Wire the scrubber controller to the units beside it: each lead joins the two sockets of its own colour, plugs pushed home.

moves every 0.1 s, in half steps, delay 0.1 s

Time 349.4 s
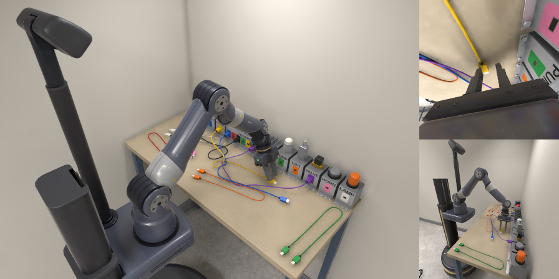C536 R561725484530591470570500572032e496613463

R492498491
R496500495
R499506498
R499510498
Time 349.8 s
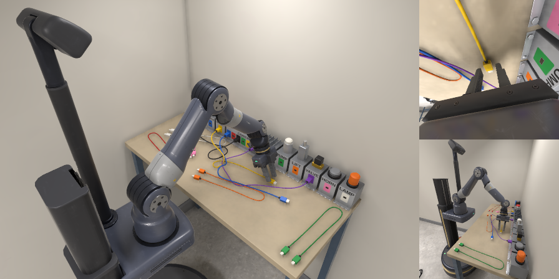C536 R560725483530591470570500572032e496613463

R499512498
R499512498
R499508498
hold
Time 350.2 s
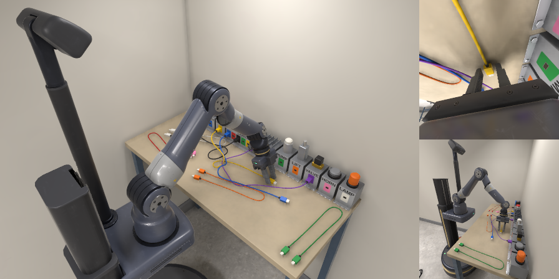C536 R560728483530591470570500572032e497614463

hold
R499498498500500500468
hold
hold
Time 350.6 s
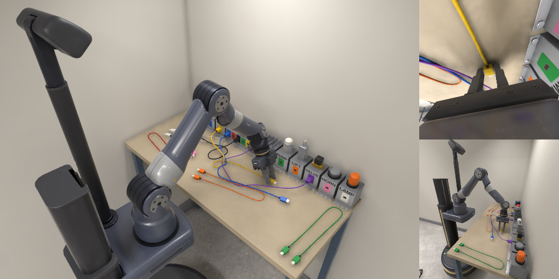C536 R560728483530591470570500572018e497614463

hold
hold
hold
R500492497504500502500
R500482497508500506500
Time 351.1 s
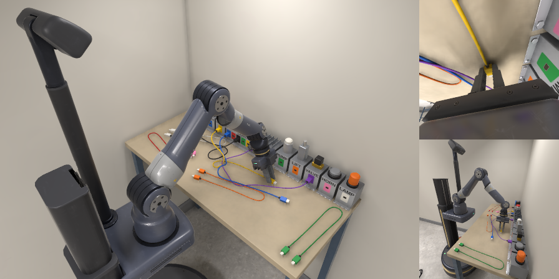C536 R560728483530591470570500572017e497614463

R500468497513500515500
R500458497518500521500
R499450498523500523500
R499446498524500524500
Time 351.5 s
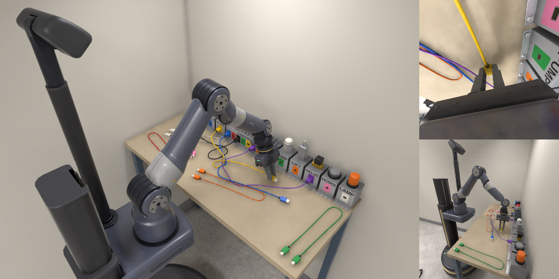C536 R560721483519596481570500572017e496609456

R499446498521500524500
R500450497520500523500
R499462498516500515500
R499478498511500509500
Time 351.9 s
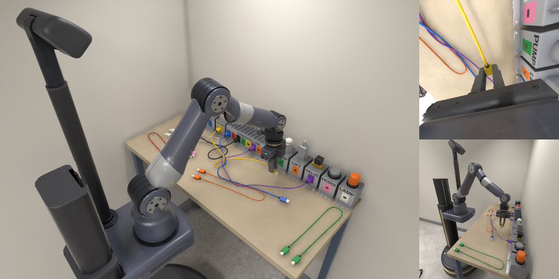C536 R561710483503600497569500572017e496606449

R499490498
R500496500501500502500
hold
R499498498
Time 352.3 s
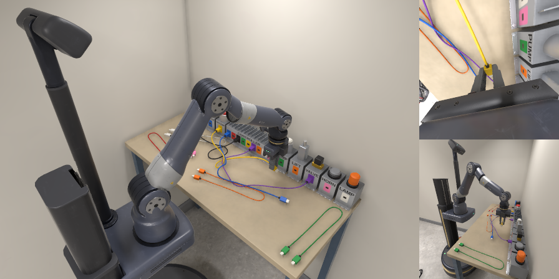C536 R560708483500600500569500572017e497606449

hold
hold
R495498504499496498500
R488498511497488497500
R477494523496474495500
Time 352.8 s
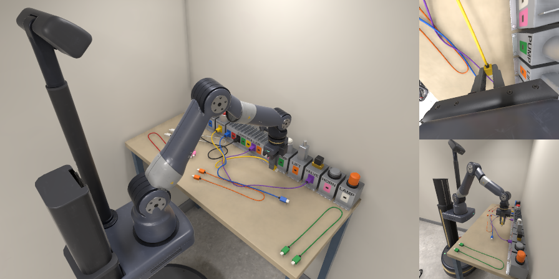C536 R559708484501600499566500575017e496605449

R468492533496462493500
R460490543494452490500
R457490548494444487500
R456490549495442486500
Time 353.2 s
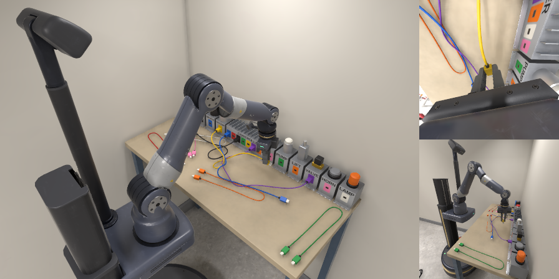C536 R552706493510599497537500593017e489602453

R457492548498442486500
R457494548498442486500
R458498550500442484500
R461500553502442485500
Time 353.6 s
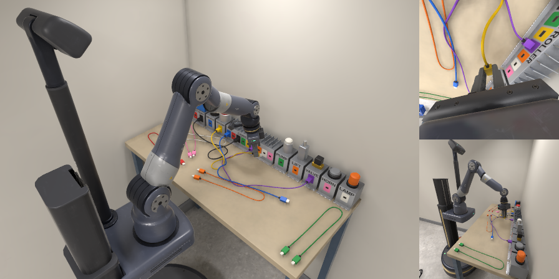C536 R543705504522598502494500600017e481599455

R462504554504442486500
R465512557507442486500
R467518563508444485500
R474528568508450485500
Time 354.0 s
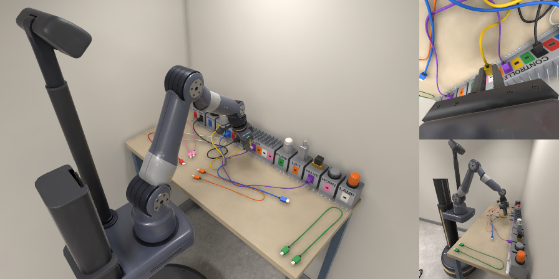C536 R535708517529594516452500588017e476599458

R483536568509454486500
R492536552508468491500
R502532533506484495500
R506526516504494499500
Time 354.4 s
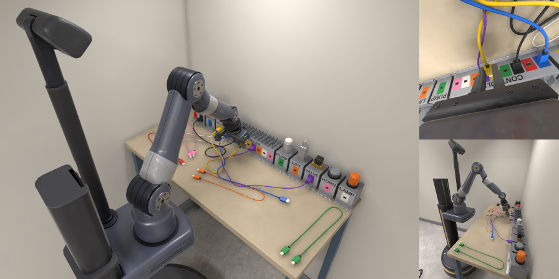C536 R534715529531591528433500574017e478603465

R507524508
R504512502500500500500
R502504499
hold
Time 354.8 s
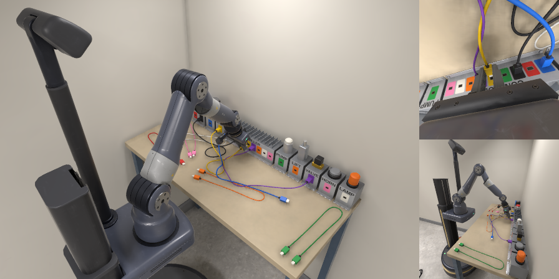C536 R535719530531591529432500573017e480605467

hold
hold
hold
R504498502
R507498505500498497500
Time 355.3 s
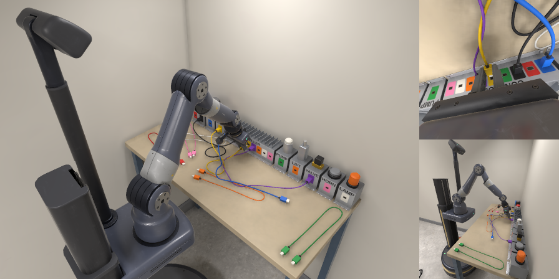C536 R535719530531591529432500573017e480606467

R508500506
R508500506
R507498505
R507498505
